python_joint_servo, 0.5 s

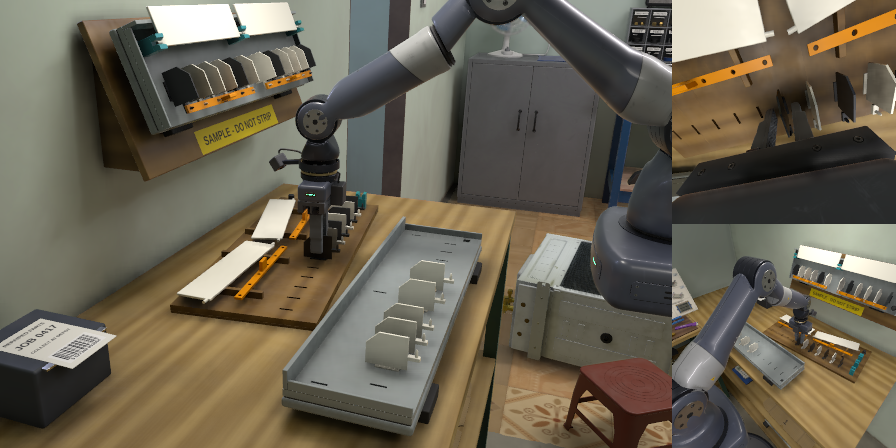R joints -10 64 58 0 58 4, 633 104 45, -1 0 -100, 11 -99 0, 23. Torso joints 530. Base. Camera 265 1096 467, 30 -89 -34, -94 -33 2
arm.servo_j([-0.177, 1.114, 1.018, 0.004, 1.014, 0.066])
arm.gripper.move(0.023)
torso.move(0.530)
base.move(0.000, 0.000, 0.000)

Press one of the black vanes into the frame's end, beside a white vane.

arm.servo_j([-0.179, 1.125, 1.022, 0.004, 0.997, 0.067])
